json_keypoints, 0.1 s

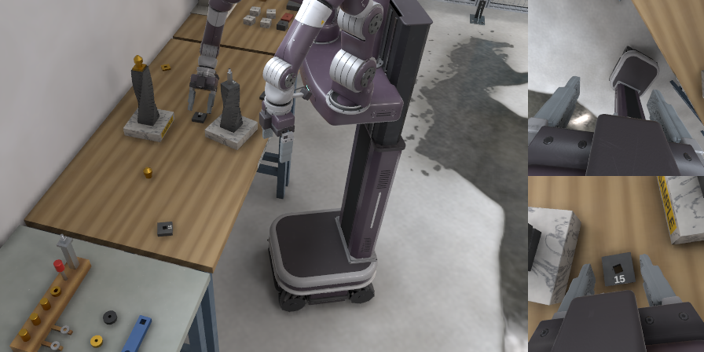R 494 -193 41, 25 62 -75, 93 -37 1, 63. L 302 358 322, 1 0 -100, 29 -96 0, 94. Base. Camera 496 1361 1224, -11 -70 -71, -99 14 2
{"right": {"points": [464.4, -267.6, 130.3, 455.6, -178.2, 40.4, 533.1, -208.6, 41.2]}, "left": {"points": [301.5, 357.6, 442.4, 319.1, 303.2, 322.5, 285.5, 412.2, 322.4]}, "base": [0.0, 0.0, 0.000]}

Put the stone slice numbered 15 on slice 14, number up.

{"right": {"points": [467.6, -261.5, 116.9, 458.9, -172.2, 27.1, 536.3, -202.6, 27.9]}, "left": {"points": [301.6, 357.8, 442.4, 319.1, 303.3, 322.5, 285.6, 412.3, 322.3]}}
